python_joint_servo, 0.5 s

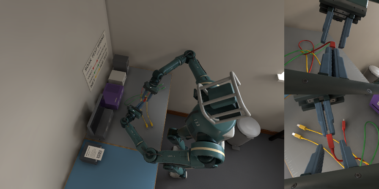R joints 95 66 -99 116 -77 48 -20, 457 -169 134, 27 57 -78, 91 -42 0, 33. L joints 66 9 -80 54 -23 69 -94, 475 -128 124, -40 -91 -6, -92 40 7, 3. Torso joints 357. Base. Camera 373 539 1271, 9 -54 -84, -98 -21 4
right.servo_j([1.659, 1.152, -1.723, 2.029, -1.352, 0.837, -0.353])
right.gripper.move(0.033)
left.servo_j([1.157, 0.154, -1.390, 0.941, -0.403, 1.198, -1.639])
left.gripper.move(0.003)
torso.move(0.357)
base.move(0.000, 0.000, 0.000)

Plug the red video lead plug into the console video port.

right.servo_j([1.659, 1.257, -1.703, 2.062, -1.300, 0.879, -0.436])
left.servo_j([1.239, 0.156, -1.567, 0.932, -0.206, 1.178, -0.807])
left.gripper.move(0.000)
torso.move(0.358)
